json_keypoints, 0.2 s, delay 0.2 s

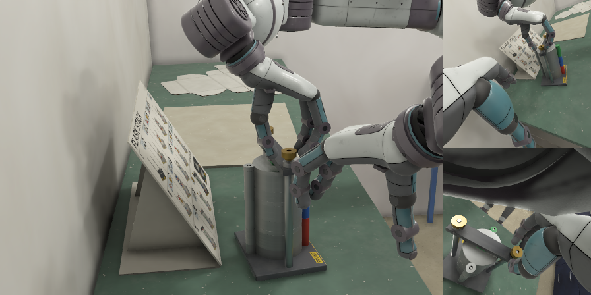R 597 216 248, 0 1 -100, -99 -14 0, 32, tips 21 32 153, 33 84 154, 9 85 154. L 551 501 262, 3 -23 -97, -66 73 -19, 119, tips 22 14 152, 30 -130 154, 6 -130 154. Base. Camera 734 1163 620, -3 -93 -36, -100 4 -4
{"right": {"points": [597.3, 214.6, 368.1, 622.7, 219.8, 248.2, 571.7, 212.3, 248.1], "thumb": [21.4, 32.2, 153.1], "index": [33.5, 83.8, 154.2], "middle": [9.4, 84.6, 154.5]}, "left": {"points": [547.9, 528.7, 378.7, 505.4, 552.1, 248.8, 596.8, 450.7, 274.9], "thumb": [21.5, 13.6, 151.9], "index": [29.9, -129.6, 153.6], "middle": [5.8, -130.1, 154.5]}, "base": [0.0, 0.0, 0.000]}

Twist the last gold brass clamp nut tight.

{"right": {"points": [596.8, 214.8, 368.1, 617.8, 218.8, 248.1, 575.8, 213.1, 248.1], "thumb": [21.4, 37.2, 153.1], "index": [33.5, 79.8, 154.2], "middle": [9.3, 79.3, 154.5]}, "left": {"points": [548.0, 528.7, 378.6, 505.5, 552.1, 248.7, 596.9, 450.7, 274.9]}}
